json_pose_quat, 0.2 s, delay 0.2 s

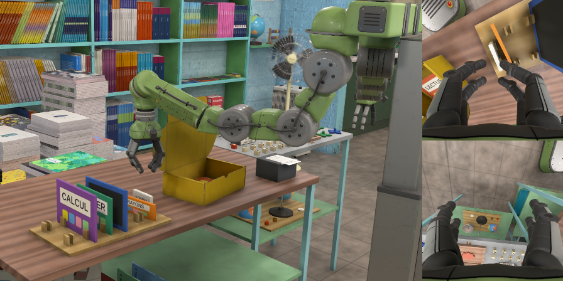R 276 -784 162, 0 0 -100, 0 100 0, 126, tips 18 -74 147, 18 74 147, -18 74 147, -18 -74 147. L 603 292 158, -2 -1 -100, 57 82 -2, 23, tips 18 19 147, 18 -19 147, -18 -19 147, -18 19 146. Base. Camera -445 1568 675, 52 -82 -25, -84 -55 4
{"right": {"position": [0.276, -0.784, 0.162], "rotation": [0.001, 0.000, -1.000, -0.001], "gripper": 0.126, "thumb": [0.018, -0.074, 0.147], "index": [0.018, 0.074, 0.147], "middle": [-0.018, 0.074, 0.147], "ring": [-0.018, -0.074, 0.147]}, "left": {"position": [0.603, 0.292, 0.158], "rotation": [0.008, -0.300, -0.954, 0.008], "gripper": 0.023, "thumb": [0.018, 0.019, 0.147], "index": [0.018, -0.019, 0.147], "middle": [-0.018, -0.019, 0.147], "ring": [-0.018, 0.019, 0.146]}, "base": [0.000, 0.000, 0.000]}

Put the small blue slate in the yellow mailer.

{"right": {"position": [0.276, -0.784, 0.163], "rotation": [0.001, 0.000, -1.000, 0.000]}, "left": {"position": [0.622, 0.393, 0.168], "rotation": [0.003, -0.136, -0.991, 0.000], "thumb": [0.018, 0.020, 0.147], "ring": [-0.018, 0.019, 0.147]}}
